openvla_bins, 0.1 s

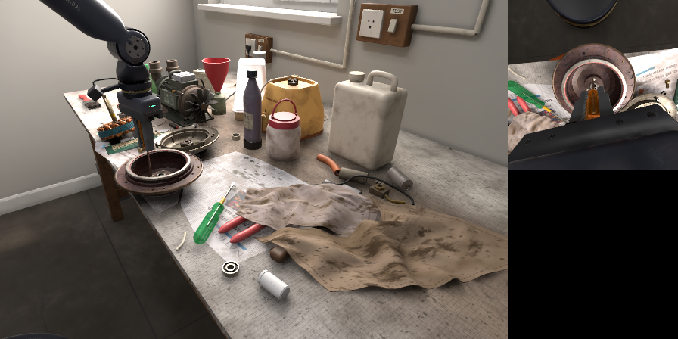R -258 -61 786, 0 87 49, -73 -33 60, 19. Base. Camera 461, 0 -87 -49

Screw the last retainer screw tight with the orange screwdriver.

129 128 128 128 87 105 0 128 128 128
